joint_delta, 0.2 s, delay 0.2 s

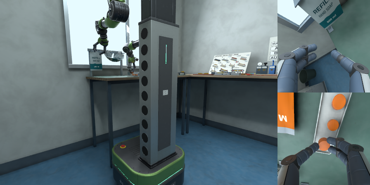R joints -23 -3 81 -40 -84 -79, 425 -154 873, 0 0 -100, -31 95 0, 17, tips 0 -19 144, 12 15 146, -12 16 147. L joints -5 -20 121 18 -80 44, 465 182 1046, 73 15 -66, -39 -70 -59, 32, tips 0 25 146, 12 -24 147, -12 -24 147. Torso joints 836. Base. Camera -779 665 864, 79 -59 -15, -60 -80 -1

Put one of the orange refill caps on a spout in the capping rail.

R541533613550450267485t500513495i500490496m500486495 L500501499500500500499i500500499m500500500 B500500500
